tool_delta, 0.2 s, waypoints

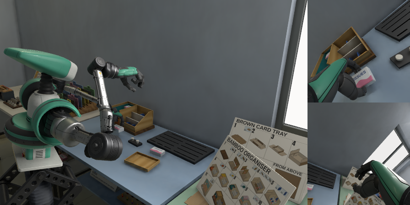R -72 350 1196, 43 87 26, 74 -50 45, 18, tips 15 30 124, 24 63 125, 7 63 125, -10 41 66, -21 39 59. L -233 781 1707, 0 100 1, -67 0 -74, 45, tips 15 -15 124, 23 -75 125, 6 -75 125, -10 -41 57, -22 -41 52. Base. Camera 1605, 0 33 94, 100 -1 0

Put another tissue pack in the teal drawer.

R500500500500500500501t500501500m500499500r500500500l500500500 L499499452500500500485t501490498i500506499m500504499r500500499l500500500
